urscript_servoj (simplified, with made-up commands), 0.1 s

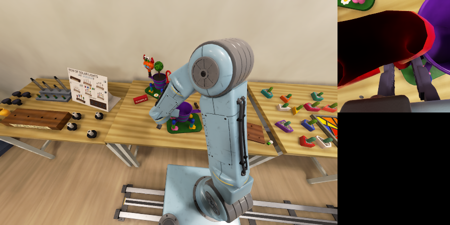R joints -29 26 19 131 -114 49 129, 462 243 159, 70 -9 -71, -11 -99 1, 24. Torso joints 512. Base. Camera 15 191 694, 63 6 -78, 10 -100 0
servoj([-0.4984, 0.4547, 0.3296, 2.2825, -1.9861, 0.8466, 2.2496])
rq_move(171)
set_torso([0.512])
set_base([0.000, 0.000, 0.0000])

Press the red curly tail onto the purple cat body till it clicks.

servoj([-0.4908, 0.4517, 0.3333, 2.2819, -1.9737, 0.8304, 2.2472])
rq_move(205)
set_base([0.000, 0.000, 0.0001])
